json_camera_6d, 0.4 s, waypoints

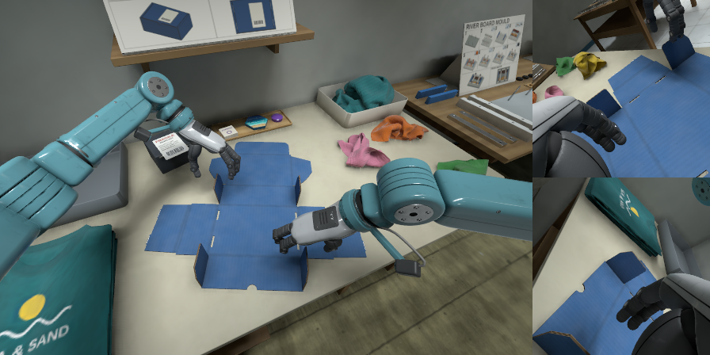R 80 138 451, 1 56 83, -100 -2 2, 72, tips 15 5 124, 21 90 125, 4 93 125. L -132 -11 579, 0 78 62, -100 -2 3, 73, tips 16 -4 124, 21 -90 125, 4 -94 125. Base. Head 0 47. Camera 1327, 0 -68 -73
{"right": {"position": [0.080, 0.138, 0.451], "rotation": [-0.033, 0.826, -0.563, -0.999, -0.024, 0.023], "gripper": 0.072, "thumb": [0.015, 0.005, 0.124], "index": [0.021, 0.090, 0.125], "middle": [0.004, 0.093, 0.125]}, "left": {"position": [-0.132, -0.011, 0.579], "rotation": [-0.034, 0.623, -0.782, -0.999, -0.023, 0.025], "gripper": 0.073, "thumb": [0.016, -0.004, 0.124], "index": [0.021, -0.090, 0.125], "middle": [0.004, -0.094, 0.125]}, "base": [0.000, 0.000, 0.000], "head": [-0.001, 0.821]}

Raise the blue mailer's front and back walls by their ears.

{"right": {"position": [0.080, 0.147, 0.460], "rotation": [-0.032, 0.825, -0.564, -0.999, -0.027, 0.017], "gripper": 0.035, "thumb": [0.015, 0.024, 0.124], "index": [0.021, 0.070, 0.125], "middle": [0.004, 0.074, 0.125]}, "left": {"position": [-0.132, 0.000, 0.590], "rotation": [-0.034, 0.623, -0.781, -0.999, -0.023, 0.025], "gripper": 0.038, "thumb": [0.015, -0.022, 0.124], "index": [0.021, -0.070, 0.125], "middle": [0.004, -0.074, 0.125]}, "base": [0.000, 0.000, 0.000], "head": [-0.001, 0.815]}
